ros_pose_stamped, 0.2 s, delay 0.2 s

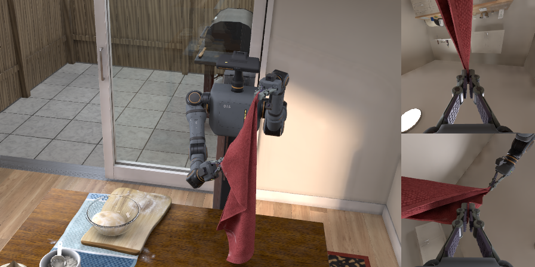R 703 13 456, 37 59 71, -59 -44 68, 2. L 740 115 767, 95 -32 3, 32 95 3, 2. Camera 2259 110 1376, -88 -12 -46, -15 99 4
right_pose: {position: {x: 0.7031, y: 0.0128, z: 0.4557}, orientation: {x: 0.056, y: 0.374, z: 0.847, w: 0.374}}
right_gripper: {position: 0.0024}
left_pose: {position: {x: 0.7395, y: 0.1146, z: 0.7674}, orientation: {x: 0.125, y: 0.684, z: -0.106, w: 0.710}}
left_gripper: {position: 0.0023}

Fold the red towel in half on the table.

right_pose: {position: {x: 0.6739, y: -0.0119, z: 0.4870}, orientation: {x: 0.083, y: 0.389, z: 0.887, w: 0.233}}
right_gripper: {position: 0.0000}
left_pose: {position: {x: 0.7024, y: 0.1603, z: 0.7666}, orientation: {x: 0.176, y: 0.651, z: -0.137, w: 0.725}}
left_gripper: {position: 0.0000}
